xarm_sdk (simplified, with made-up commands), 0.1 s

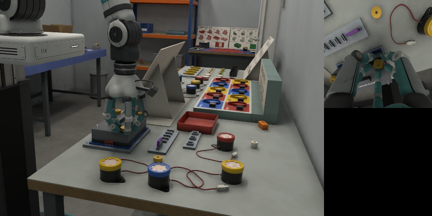R 454 -112 871, 0 0 -100, -98 -22 0, 34, tips 0 -25 147, 24 -8 147, 15 20 147, -14 20 147, -24 -7 146. Base. Camera 761 -900 1168, -24 93 -28, 97 26 4
arm.set_servo_cartesian([454.3, -112.4, 870.8, -179.7, 0.0, -77.4])
arm.set_gripper_position(181)
arm.move_thumb(0.0, -24.9, 146.9)
arm.move_index(24.1, -8.0, 147.0)
arm.move_middle(14.5, 20.2, 146.5)
arm.move_ring(-14.4, 20.3, 146.5)
arm.move_little(-23.8, -7.4, 146.5)
base.move(0.0, 0.0, 0.0)

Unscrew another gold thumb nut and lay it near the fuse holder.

arm.set_servo_cartesian([453.5, -112.6, 871.1, -179.7, -0.1, -77.4])
arm.set_gripper_position(156)
arm.move_thumb(0.0, -20.9, 146.9)
arm.move_index(20.6, -6.6, 147.0)
arm.move_middle(12.5, 17.7, 146.5)
arm.move_ring(-12.4, 17.8, 146.5)
arm.move_little(-20.7, -6.9, 146.5)
